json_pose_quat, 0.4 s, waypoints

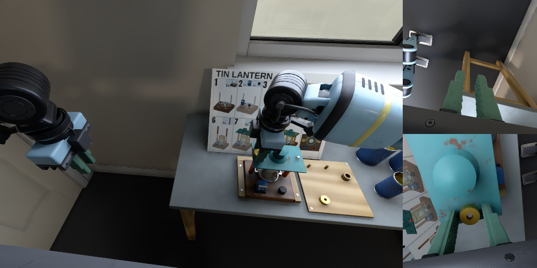R 512 -126 149, 0 1 -100, -100 1 0, 34. L 391 304 206, 0 1 -100, 100 7 0, 17. Base. Head 6 50. Camera 199 8 583, 64 7 -77, 11 -99 0
{"right": {"position": [0.512, -0.126, 0.149], "rotation": [0.003, -0.705, 0.709, 0.003], "gripper": 0.034}, "left": {"position": [0.391, 0.304, 0.206], "rotation": [0.000, -0.681, -0.733, -0.004], "gripper": 0.017}, "base": [0.000, 0.000, 0.000], "head": [0.107, 0.871]}

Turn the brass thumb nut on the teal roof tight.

{"right": {"rotation": [0.002, -0.780, 0.626, 0.004]}}
